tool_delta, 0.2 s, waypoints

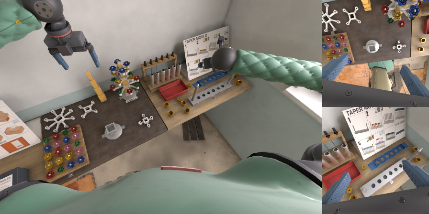R 263 493 570, 13 70 71, 97 -23 4, 110. L -311 375 423, 0 100 0, 99 0 12, 110. Base. Camera 839, 0 85 52, 100 0 0

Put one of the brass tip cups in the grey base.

R490488503505498496460 L500500500500500500500
